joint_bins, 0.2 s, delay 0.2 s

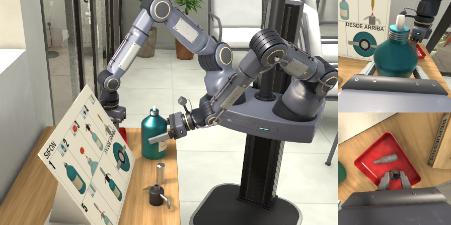R joints 19 42 -21 91 -4 38 -38, 437 -459 22, 0 0 -100, 11 -99 -1, 29. L joints -32 73 10 100 -12 -42 -23, 443 -273 83, 47 -80 -37, -86 -50 0, 89. Torso joints 480. Base. Camera 1546 359 773, -80 -41 -43, -47 88 3

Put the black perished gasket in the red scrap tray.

128 128 128 128 128 128 128 112 128 128 128 128 128 128 128 181 128 128 128 128
